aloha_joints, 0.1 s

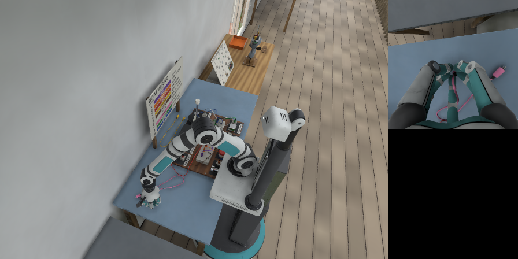R joints -35 36 106 15 38 84, 466 333 848, -8 14 -99, 48 -86 -16, 14, tips 0 -14 147, 14 -4 147, 10 11 147, -11 11 147, -13 -5 146. Torso joints 663. Base. Camera 70 810 2196, 21 -62 -76, -93 -37 4
[-0.610, 0.629, 1.856, 0.261, 0.655, 1.469, 0.09, 0.000, -0.014, 0.147, 0.014, -0.004, 0.147, 0.010, 0.011, 0.147, -0.011, 0.011, 0.147, -0.013, -0.005, 0.146, 0.663, 0.000, 0.000, 0.000]

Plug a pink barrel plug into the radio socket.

[-0.556, 0.638, 1.861, 0.449, 0.672, 1.269, 0.00, 0.000, -0.014, 0.147, 0.013, -0.005, 0.147, 0.005, 0.010, 0.145, -0.006, 0.012, 0.146, -0.014, -0.005, 0.146, 0.663, 0.000, 0.000, 0.000]
